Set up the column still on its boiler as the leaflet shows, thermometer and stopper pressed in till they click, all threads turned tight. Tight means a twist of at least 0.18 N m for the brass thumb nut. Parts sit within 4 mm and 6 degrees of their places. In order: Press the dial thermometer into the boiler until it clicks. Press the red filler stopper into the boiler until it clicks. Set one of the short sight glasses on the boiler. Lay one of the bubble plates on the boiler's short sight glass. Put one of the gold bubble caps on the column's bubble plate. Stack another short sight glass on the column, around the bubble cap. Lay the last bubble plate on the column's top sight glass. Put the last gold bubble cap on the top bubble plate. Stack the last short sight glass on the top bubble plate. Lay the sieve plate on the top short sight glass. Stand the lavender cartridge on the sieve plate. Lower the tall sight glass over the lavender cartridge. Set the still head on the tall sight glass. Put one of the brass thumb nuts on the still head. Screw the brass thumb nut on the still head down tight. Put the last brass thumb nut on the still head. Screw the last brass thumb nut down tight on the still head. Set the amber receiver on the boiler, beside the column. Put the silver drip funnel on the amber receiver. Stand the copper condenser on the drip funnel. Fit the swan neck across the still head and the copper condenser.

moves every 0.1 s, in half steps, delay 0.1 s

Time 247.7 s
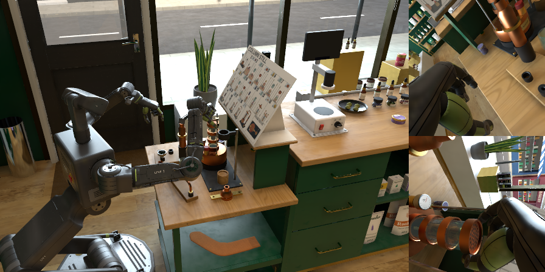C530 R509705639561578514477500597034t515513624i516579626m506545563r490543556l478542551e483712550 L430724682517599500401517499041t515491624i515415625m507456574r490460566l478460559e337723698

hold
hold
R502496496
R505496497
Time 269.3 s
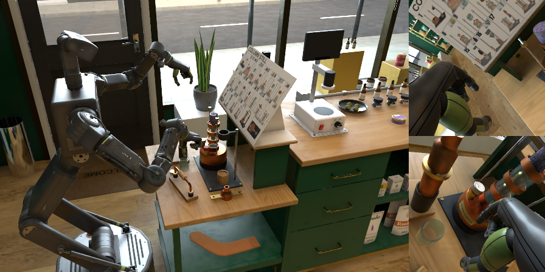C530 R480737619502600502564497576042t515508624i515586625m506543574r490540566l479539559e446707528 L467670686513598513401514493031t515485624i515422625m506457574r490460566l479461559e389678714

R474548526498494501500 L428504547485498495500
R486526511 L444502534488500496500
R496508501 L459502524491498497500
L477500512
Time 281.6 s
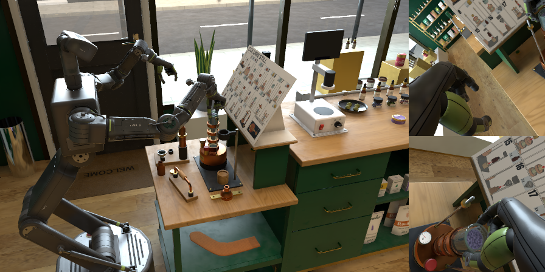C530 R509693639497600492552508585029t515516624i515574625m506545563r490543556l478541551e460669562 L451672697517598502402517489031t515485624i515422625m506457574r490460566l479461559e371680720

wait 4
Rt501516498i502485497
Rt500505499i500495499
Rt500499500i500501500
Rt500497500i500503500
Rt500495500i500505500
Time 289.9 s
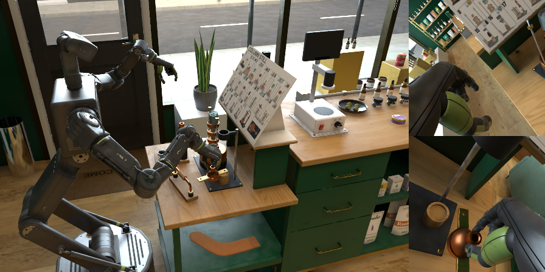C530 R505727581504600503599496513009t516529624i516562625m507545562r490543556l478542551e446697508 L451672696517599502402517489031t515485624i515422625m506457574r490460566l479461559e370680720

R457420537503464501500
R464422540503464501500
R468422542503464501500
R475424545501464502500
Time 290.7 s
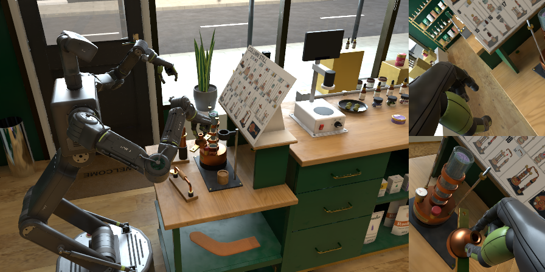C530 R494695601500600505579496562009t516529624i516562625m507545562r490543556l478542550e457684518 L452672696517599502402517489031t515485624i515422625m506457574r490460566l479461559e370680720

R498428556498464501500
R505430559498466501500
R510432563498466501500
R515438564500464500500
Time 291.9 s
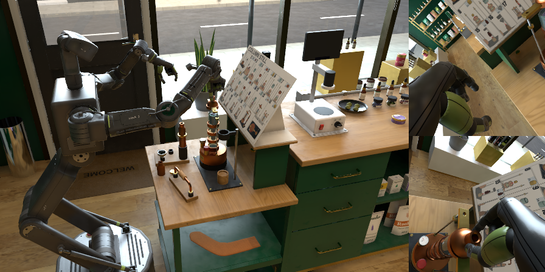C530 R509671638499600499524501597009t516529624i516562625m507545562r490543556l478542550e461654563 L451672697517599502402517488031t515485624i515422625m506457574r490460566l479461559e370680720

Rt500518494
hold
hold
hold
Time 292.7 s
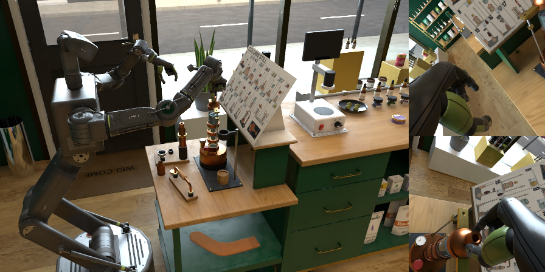C530 R509671638500600500524500597009t515529624i516562625m507545562r490543556l478542550e461654563 L451672697517598502402517489031t515485624i515422625m506457574r490460566l479461559e370680720

hold
hold
R496496501502494499500
R494496502502488496500
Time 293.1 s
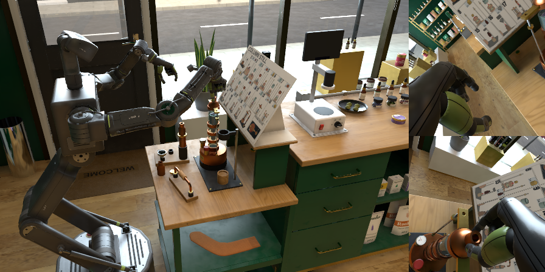C530 R509671638500600500522500597009t515529624i516562625m507545562r490543556l478542550e461654563 L451672697517598502402517489031t515485624i515422625m506457574r490460566l479461559e370680720

R494494502502488496500
R494494499502490499500
hold
hold
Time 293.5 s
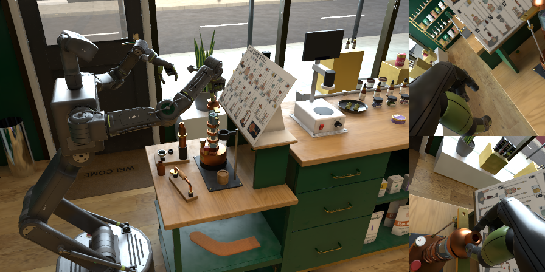C530 R509671639501600501515499599009t515529624i516562625m507545562r490543556l478542550e461654564 L451672697517599502402517489031t515485624i515422625m506457574r490460566l479461559e370680720

hold
R498498497
R498500497
R498502497
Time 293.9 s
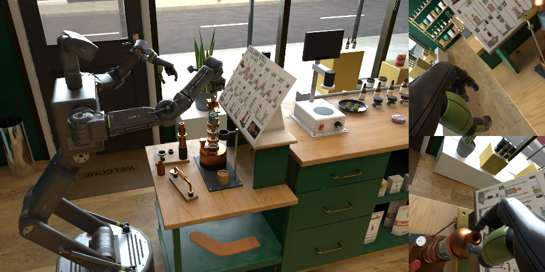C530 R509671639501600501515499599009t515529624i516562625m507545562r490543556l478542550e461654564 L451672697517598502402517489031t515485624i515422625m506457574r490460566l479461559e370680720

R498504497
R498506497
R498506497
R498506497
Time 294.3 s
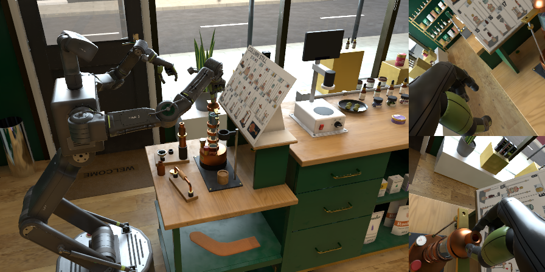C530 R509673639501600501515499599009t515529624i516562625m507545562r490543556l478542550e461656564 L452672697517598502402517489031t515485624i515422625m506457574r490460566l479461559e370680720

R497506495
R497506495
R498506497
R498506497
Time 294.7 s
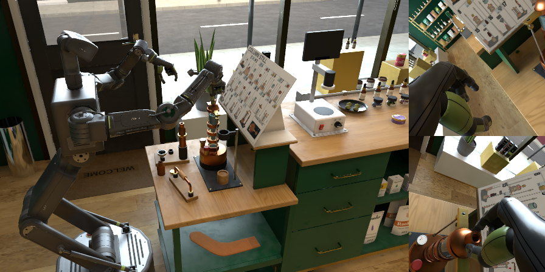C530 R509676639501600501516499599009t515529624i516562625m507545562r490543556l478542550e461658563 L451672697517598502402517489031t515485624i515422625m506457574r490460566l479461559e370680720

R496506498
R498504497
R498504497
R498506497
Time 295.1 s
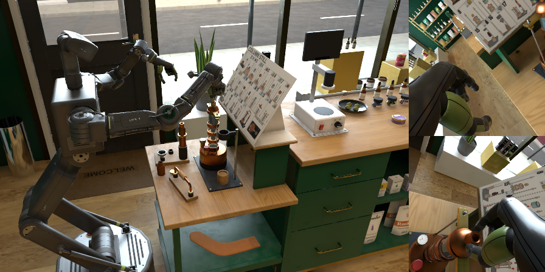C530 R509678639501600501516499599009t515529624i516562625m507545562r490543556l478542550e461659562 L451672697517598502402517489031t515485624i515422625m506457574r490460566l479461559e370680720

R498508497
R498506497
R498506497
R498508497
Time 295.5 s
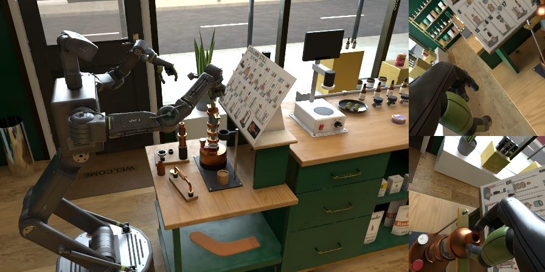C530 R509679639502600501516498599009t515529624i516562625m507545562r490543556l478542550e461660562 L451672696517598502402517489031t515485624i515422625m506457574r490460566l479461559e370680720

R498496497
hold
hold
hold
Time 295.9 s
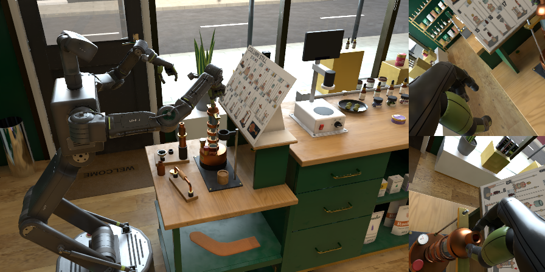C530 R509679639501600501516499599009t515529624i516562625m507545562r490543556l478542550e461660562 L452672697517599502402517489031t515485624i515422625m506457574r490460566l479461559e370680720

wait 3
R498498497t501514496i502486496
Rt501505499i501495499
Rt500499500i500501500
Rt500497500i500503500
Rt500495500i500504500
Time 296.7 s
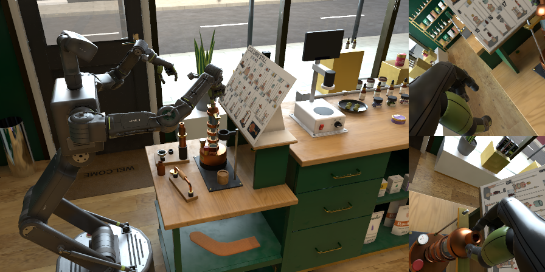C530 R509679639501600501516499599012t515527624i515564626m507545562r490543556l478542550e461660562 L451672697517598502402517489031t515485624i515422625m506457574r490460566l479461559e370680720

Rt500492500i500509499m500499505r500498504l500498504
Rt500495500i500507499m500499506l500499503
R498498497t500498500m500500506r500498507l501498506
R495498496m500500506l500499502
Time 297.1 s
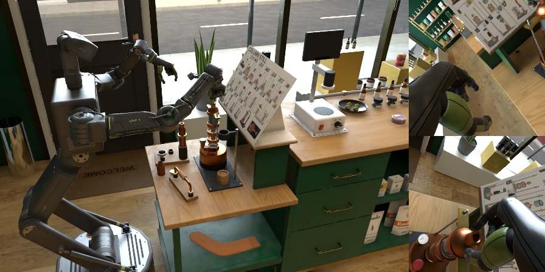C530 R509679639501600501516499599022t515521624i515572625m507544568r490541560l478540554e461660562 L451672697517598502402517489031t515485624i515422625m506457574r490460566l479461559e370680720

R477494498502498499500m499500506r500500504l500500502
R456490498501494497500r500500502l500500502
R433490489501488497500r500500502
R417494475501484497500i499501500m500500501r500500502l501499503
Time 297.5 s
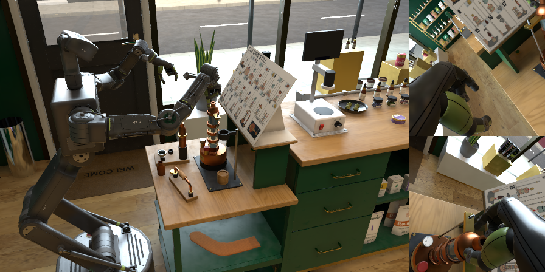C530 R500678638503600502511498599021t515522624i516573625m506544574r490540564l478540557e462664558 L451672697517598502402517489031t515485624i515422625m506457574r490460566l479461559e370680720

R415508453501482497500t501505500i500496500r500500501
R420524435501480497500t500499500i499501500r500500501
R433536422499482498500i500500501
R444542417499484498500t500496500i500502500
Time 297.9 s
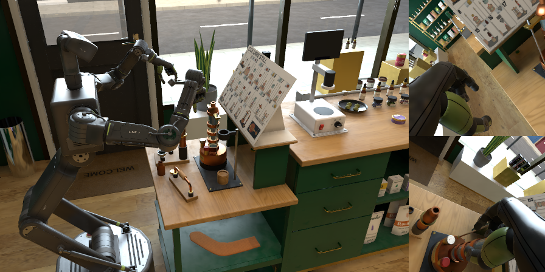C530 R484682626506600502498498600021t515522624i515573625m506544574r490540566l479539559e462676543 L451672696517598502402517489031t515485624i515422625m506457574r490460566l479461559e370680720

R448546412500484500500i500501500
R451548413500484500500t500498500i500502500
R455548412498484501500
R456550410497486499500i500501500e464534409
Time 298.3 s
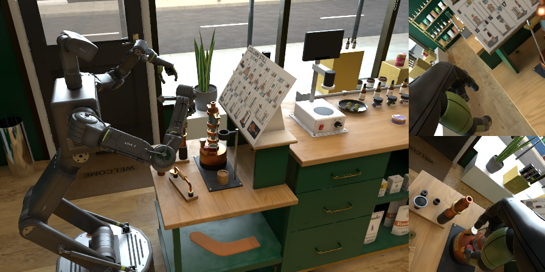C530 R474693608508600503487498599025t515520624i515575625m506544574r490540566l479539559e457687525 L451672696517598502402517489031t515485624i515422625m506457574r490460566l479461559e370680720

R458552410499486498500e458528406
R459552412500486500500
R458552410500486500500
R459548412499486498500
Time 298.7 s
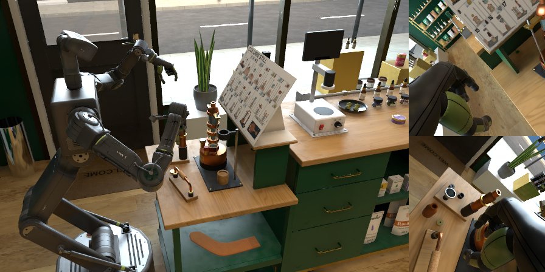C530 R465704589509600504477499597025t515519624i515575625m506544574r490540566l479539559e446693504 L451672696517598502402517489031t515485624i515422625m506457574r490460566l479461559e370680720

R461550414499486498500
R462550415500488500500
R463546421500488500500
R467540431500490500500
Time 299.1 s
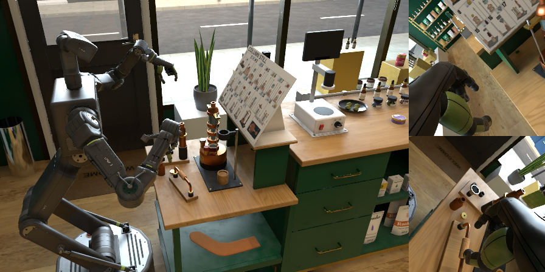C530 R457715571510599504467499595025t515519624i515575625m506544574r490540566l479539559e431691485 L451672696517598502402517489031t515485624i515422625m506457574r490460566l479461559e370680720

R474530445500492500500
R481522460499494498500
R490512478
R496502493500498500500
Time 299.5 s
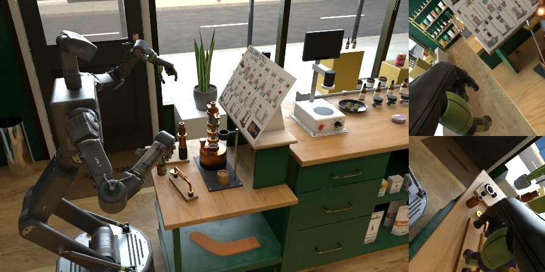C530 R453720562511599505463500593025t515519624i515575625m506544574r490540566l479539559e423686476 L451672696517598502402517489031t515485624i515422625m506457574r490460566l479461559e370680720

hold
R500498500
hold
B498505498
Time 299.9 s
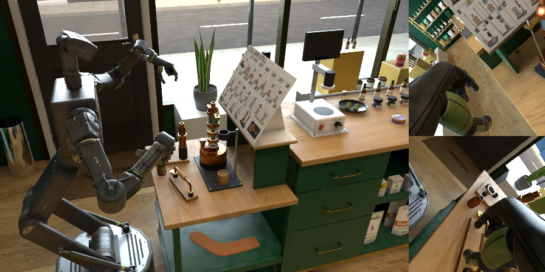C530 R453720562510599505463499593025t515519624i515575625m506544574r490540566l479539559e423686476 L452672696517599502402517489031t515485624i515422625m506457574r490460566l479461559e370680720

B494515495
B489526491
B484536488
B481544485
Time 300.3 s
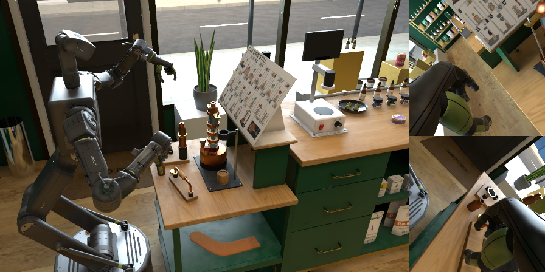C530 R446721568510599505465499594025t515519624i515575625m506544574r490540566l479539559e413686483 L448672702517599502402517491031t515485624i515422625m506457574r490460566l479461559e366680728

B478551482
B476557480
B475560480
B475561479
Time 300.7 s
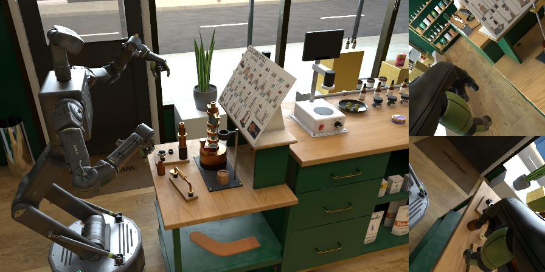C530 R430720582511599504470499595025t515519624i515575625m506544574r490540566l479539559e397686496 L439672715517599501402517496031t515485624i515422625m506457574r490460566l479461559e360680742

B475560479
B476557480
B478553482
B481546484
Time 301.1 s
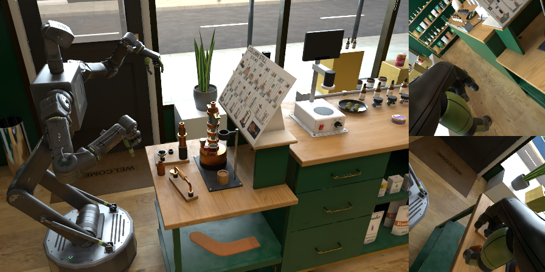C530 R410720602511599503476500597025t515519624i515575625m506544574r490540566l479539559e368686520 L428672734517598499402517502031t515485624i515422625m506457574r490460566l479461559e351680768

B484538487
B488529490
B492519494
B496508497
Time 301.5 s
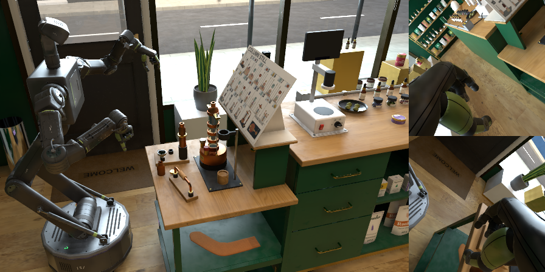C530 R402720611511599503479500598025t515519624i515575625m506544574r490540566l479539559e357686531 L423672743517598499402518506031t515485624i515422625m506457574r490460566l479461559e348680780

B500505498
B503511497
B504521494
B506530492
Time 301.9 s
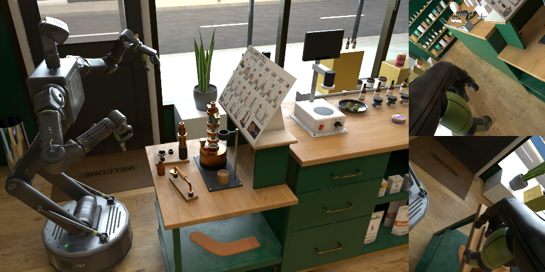C530 R402721613511599504480499598025t515519624i515575625m506544574r490540566l479539559e356686536 L425671745517599500402517507031t515485624i515422625m506457574r490460566l479461559e349680784

B507539490
B509546488
B510552485
B511557484
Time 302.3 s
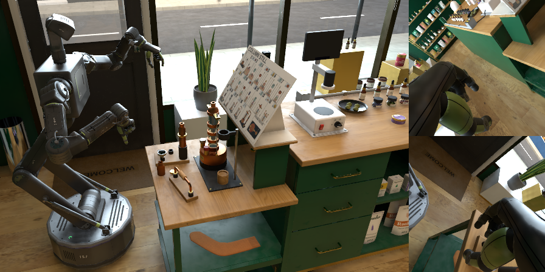C530 R402720631511599503484499599025t515519624i515575625m506544574r490540566l479539559e354686554 L430672762517598498402517510031t515485624i515422625m506457574r490460566l479461559e355680803

B512560483
B513562483
B513564482
B513563483
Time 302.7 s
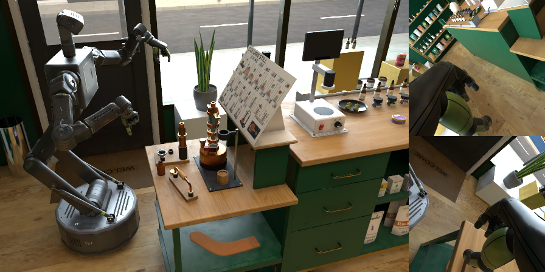C530 R403720654511599502489499599025t515519624i515575625m506544574r490540566l479539559e351686579 L438672783517598497403517515031t515485624i515422625m506457574r490460566l479461559e366680827

B513562483
B512558484
B510553485
B509548487
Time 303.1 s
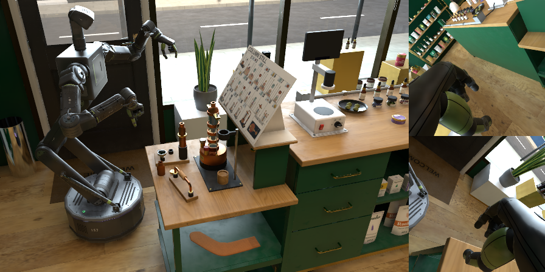C530 R406720675511599501494500600025t515519624i515575625m506544574r490540566l479539559e350686603 L447672803517599496404517520031t515485624i515422625m506457574r490460566l479461559e377680850

B508542488
B507533491
B505526493
B503516496
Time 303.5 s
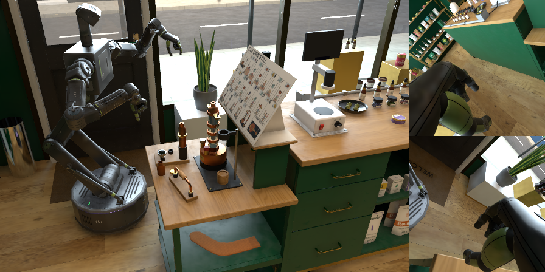C530 R408720688511599501497500600025t515519624i515575625m506544574r490540566l479539559e349686617 L452672815517599496404517523031t515485624i515422625m506457574r490460566l479461559e384680864

hold
B504502498
B512504496
B522508493
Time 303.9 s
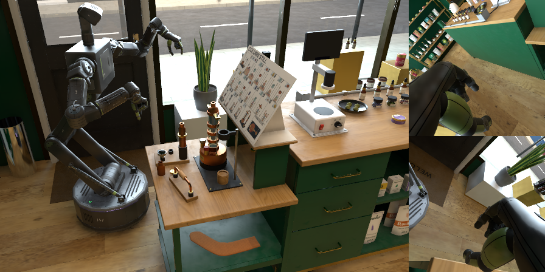C530 R409720689512599501498499600025t515519624i515575625m506544574r490540566l479539559e351686619 L454671814517598496405518524031t515485624i515422625m506457574r490460566l479461559e388680866

B531512490
B539515487
B547517484
B553519483
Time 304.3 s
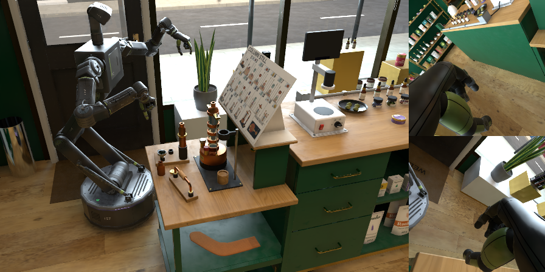C530 R424720691512599500501499600025t515519624i515575625m506544574r490540566l479539559e363686624 L474672816517598495405517527031t515485624i515422625m506457574r490460566l479461559e408680868

B556520482
B559521480
B561521479
B561521480
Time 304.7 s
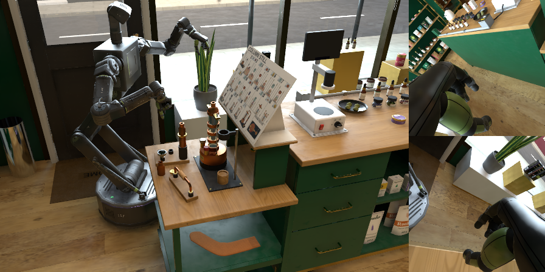C530 R446720693512599500507499600025t515519624i515575625m506544574r490540566l479539559e382686629 L504671814516598494407517533031t515485624i515422625m506457574r490460566l479461559e441680870

B558521481
B555520482
B551518483
B545516485
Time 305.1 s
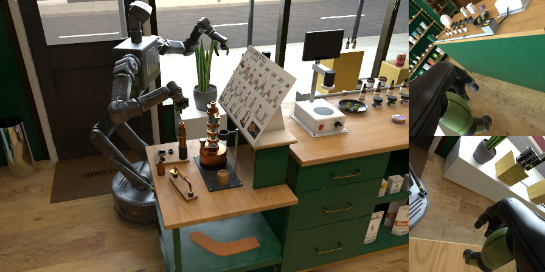C530 R468720693511599499513500599025t515519624i515575625m506544574r490540566l479539559e399686633 L532672811516599493409517538031t515485624i515422625m506457574r490460566l479461559e472680871

B537513488
B529510491
B520507494
B510504496
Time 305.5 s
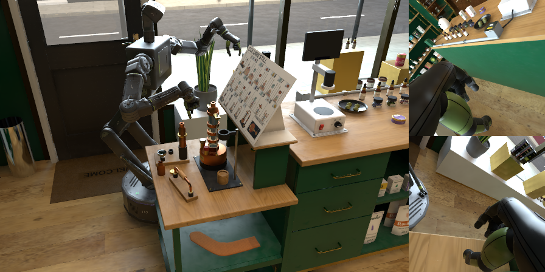C530 R480720693511599499516500599025t515519624i515575625m506544574r490540566l479539559e409686634 L548672809516599493410517540031t515485624i515422625m506457574r490460566l479461559e489679870

hold
hold
hold
hold
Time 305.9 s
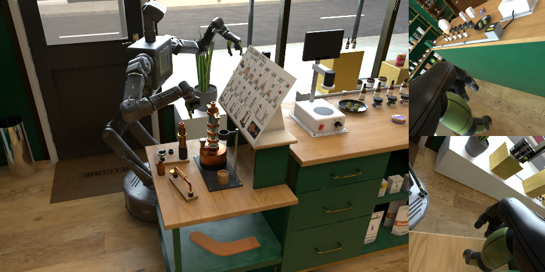C530 R479720693512599499516499599025t515519624i515575625m506544574r490540566l479539559e410686634 L547671808516598493410518541031t515485624i515422625m506457574r490460566l479461559e490680870

hold
hold
hold
hold
